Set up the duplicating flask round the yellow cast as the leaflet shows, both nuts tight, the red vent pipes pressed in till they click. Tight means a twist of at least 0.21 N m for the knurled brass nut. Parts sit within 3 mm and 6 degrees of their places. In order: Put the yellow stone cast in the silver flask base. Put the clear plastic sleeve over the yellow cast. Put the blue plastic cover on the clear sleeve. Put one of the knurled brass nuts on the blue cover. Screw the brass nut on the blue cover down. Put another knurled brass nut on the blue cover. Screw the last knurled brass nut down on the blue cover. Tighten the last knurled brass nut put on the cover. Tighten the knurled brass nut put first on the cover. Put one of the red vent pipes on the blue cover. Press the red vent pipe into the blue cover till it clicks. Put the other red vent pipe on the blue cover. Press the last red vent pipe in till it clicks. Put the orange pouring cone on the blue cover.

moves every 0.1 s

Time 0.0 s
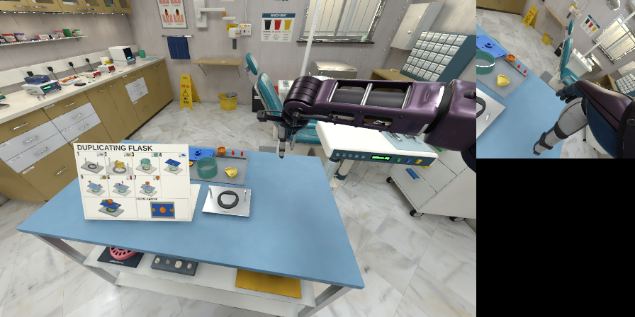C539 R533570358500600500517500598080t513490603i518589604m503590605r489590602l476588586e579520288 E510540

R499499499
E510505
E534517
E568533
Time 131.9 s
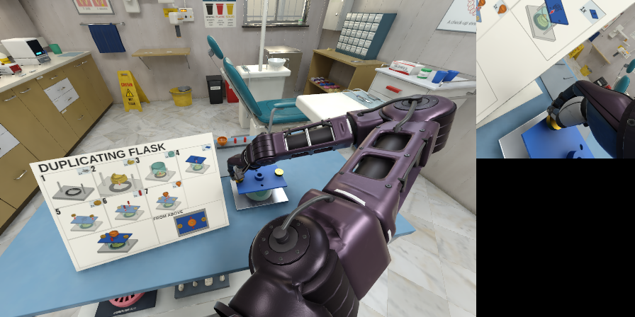C541 R498603349498600499436499577000t521543599i519546605m506552606r491536547l482535542e575533316 E443541

hold
R505500498t497514492i495484493m500481490
Rt495502499i496493497m501491495r500500501l501499502
Rt494477505i499512501m502509499r500499503l500499503
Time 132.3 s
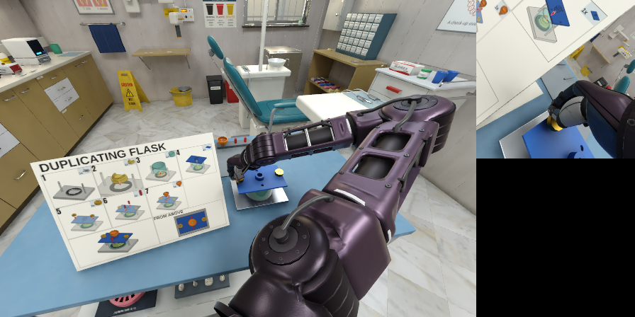C540 R498603349498600499436499577000t518544599i517548606m503552606r491536547l482535543e576534317 E443541

Rt494462505i503523501m502519499r500498505l501498506
Rt493459505m501522499r500499504l500499504
Rt490457503i500517500m500515500
Rt495480499i500507499m500506500r500500502l500500501
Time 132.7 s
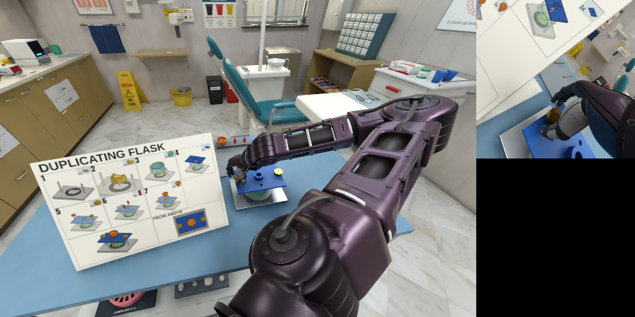C540 R499603349499600499437500578053t513506604i520571607m505573605r492534552l482533548e575533317 E443541

Rt499497500l500500501
Rt501505501m500499500r500500502l500500501
Rt501506501i500500499r500500502l500500501
hold
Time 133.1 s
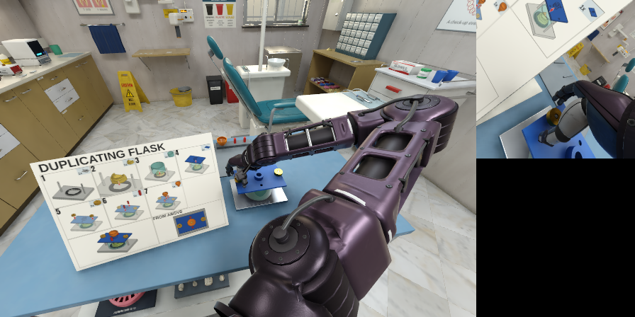C540 R499603349499600499437500578058t512503604i520574606m505574605r492534554l482533549e575533317 E443541

hold
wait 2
R499500500500497499500
R502501500500484498500
R505501500500470498500
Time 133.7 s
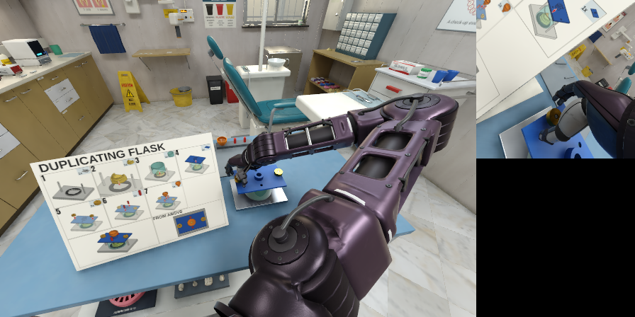C540 R499604349500600499431501572056t512505605i520573605m505573605r492534555l482533549e575532316 E443541

R504500500500467500500
R501499501501471501500e488476502
R499500502501474500500e497499503
R500500501501471500500e510526501
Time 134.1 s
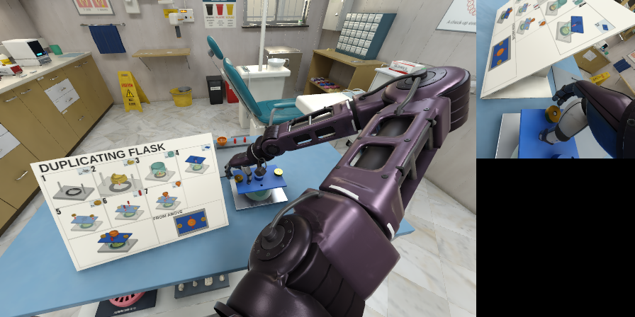C540 R501604350501600500408501539056t512505605i520573605m505573605r492534555l482533549e572524316 E443541

R499500499500465500500
R498499498499470501500
R497499498499482501500
hold
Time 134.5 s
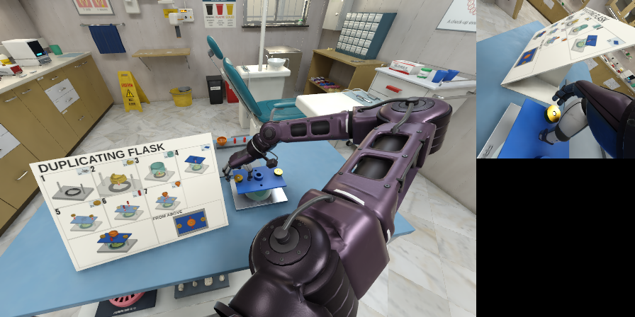C540 R500604350500600499400500503056t512505605i520573605m505573605r492534555l482533549e574535317 E443541

hold
hold
hold
Rt500504500i500495500m500495500l501499501
hold
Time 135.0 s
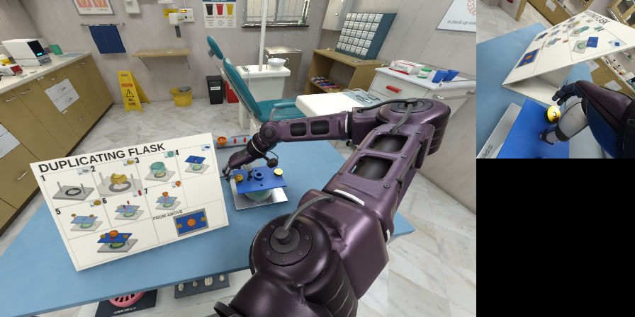C540 R500604350500600499400500502054t512506605i520572605m505572605r492534555l482533550e574535318 E443541

Rt500504500i500495500m500495500
Rt500504500i500495500m500495500
Rt500504500i500495500m500495500
Rt500504500i500495500m500495500
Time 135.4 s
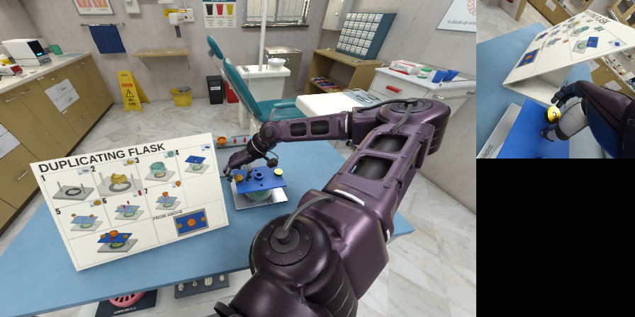C540 R500604350500600499400500502042t512511605i520566605m505565605r492534555l482532550e574535318 E443541

Rt500504500i500495500m500495500
Rt500504500i500495500m500495500
Rt500504500i500495500m500495500
Rt500505500i500495500m500495500
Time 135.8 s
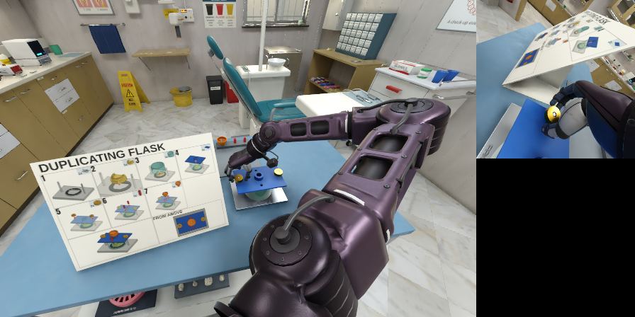C540 R500604350500600499400500502032t513515605i520560605m505559606r492534555l482532550e574535318 E443541

Rt500505500i500495500m500497500
Rt500505500i500495500m500500499
Rt500505500i500495500
Rt500503499i499498499m500497499
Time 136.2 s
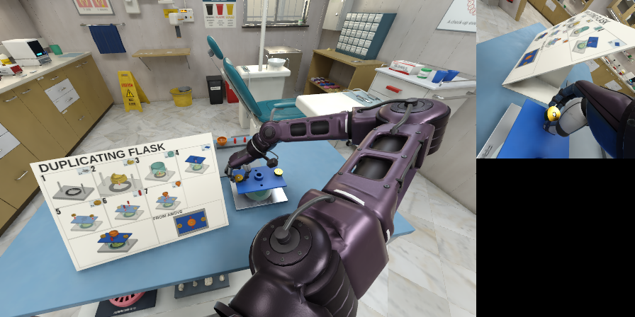C540 R500603350500600499400500502025t513519605i521555606m505559605r492534555l482532550e574535318 E443541

Rt501515496i498493497m500490497r500500499l500501498
Rt502523492i498488496m500486495r500500498l500500498
hold
Rt502523492m499487495r500500498l501500498
Ri498488496r500500498
Rt502523492m499486495r500500498l501500498
Rt503524492r500500498l500500498
Rt503524491i498487496r500500498
Rr500500498l500500498
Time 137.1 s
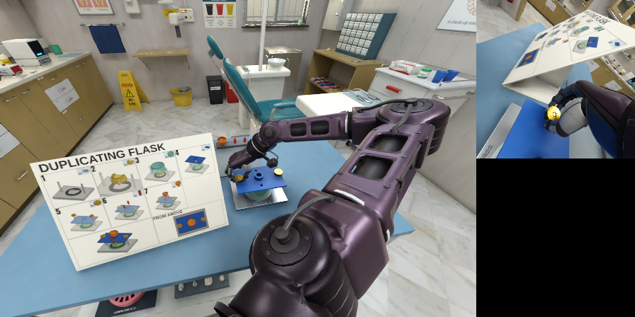C540 R500604350500600499400500502021t513521604i521554605m505557605r492534550l482533545e574535318 E443541

Rr500500498
hold
hold
hold
Rr500501499l500501499
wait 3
Rt502524491r499501499l500501499
hold
hold
R499500499500502500500
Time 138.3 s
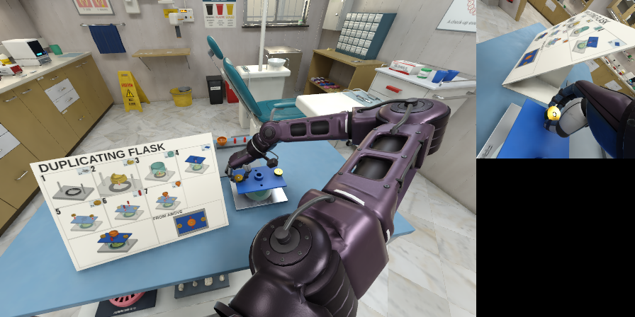C540 R500604350500600499400500503021t513521604i521554605m505557605r491536547l482535543e574535317 E443541

R499500499500508500500
R500500499500514499500
R500500499500518499500
R500500500501518500500t504522493i497489496m500487496r500501500
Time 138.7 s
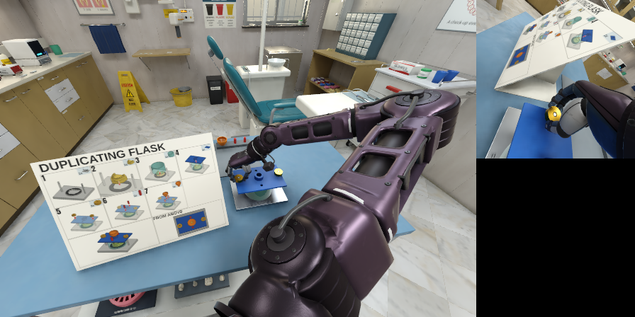C540 R500604350500600499402500521021t509522604i521553605m505558605r491536547l482535543e574531317 E443541

R500500500501519500500t506525491i497487495m500485494
R500500501500519500500t508528489i497486494m499483493
R500500501500519499500t509530488i497485494m499482492
R500500501500517500500t509530488
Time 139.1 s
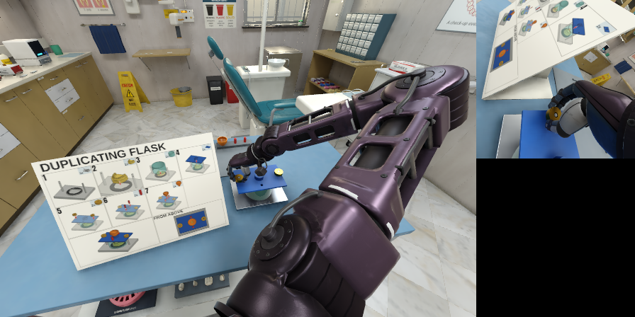C540 R500604350500600500410500544019t510523604i521551604m506558606r491536547l482535543e571523317 E443541

R501500502500513500500i497487495m499481492
R501500502500510500500t508529488
R501500502500508499500
R501500503500507499500
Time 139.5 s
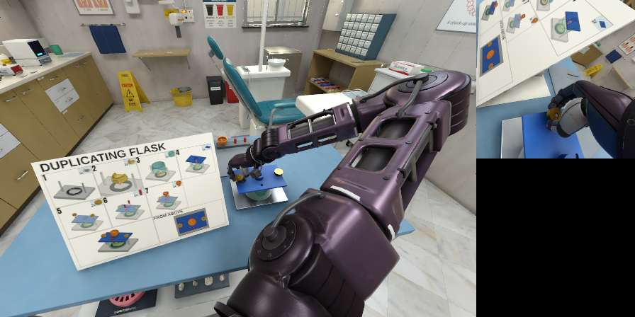C540 R500604349500600499416500554019t510523604i521550604m505558606r491536547l482535543e573525316 E443541

R502500503501507499500
R502499503501507500500
R502500503501508500500t510529488i497489496
R500500500500498500500
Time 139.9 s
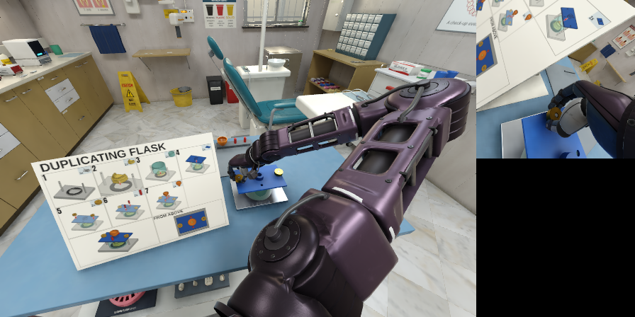C540 R500604350499600500420500560019t510523604i520550604m505558606r491536547l482535543e574527316 E443541

hold
hold
Rt500523490i498489495m500480491
Rt494516492i499488495m500481492
